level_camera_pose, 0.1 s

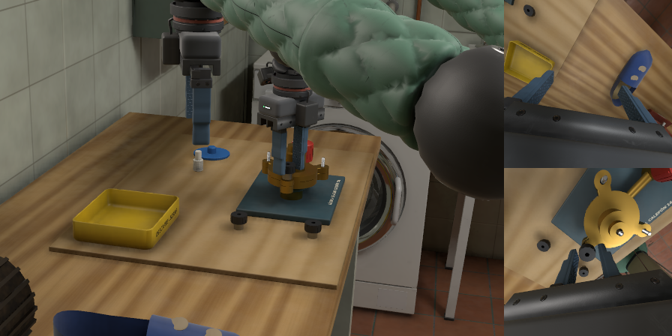R 78 454 1318, 0 100 0, 73 0 68, 34. L -60 306 1046, 0 100 0, 14 0 -99, 110. Camera 553, 1 33 94, 100 -4 0
R519613580500600500573500568034 L485576511500600500514500401110

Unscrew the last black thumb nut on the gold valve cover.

R519613579501600500597499525034 L485576512
